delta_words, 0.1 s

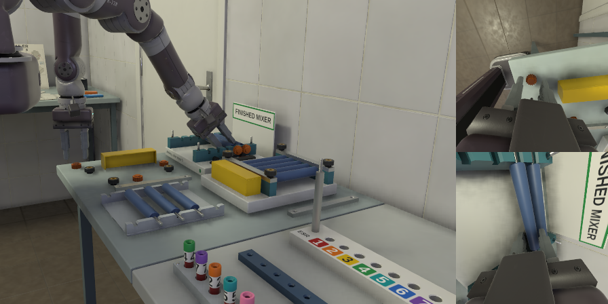R 1 281 1158, 55 76 34, 65 -65 40, 30. L -397 300 1081, 0 100 0, 98 0 20, 36. Base. Camera 339, 1 25 97, 100 -3 0

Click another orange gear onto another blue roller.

R left 7 up 19 near 5 tipaway 0 L left 1 up 8 near 1 B500500500
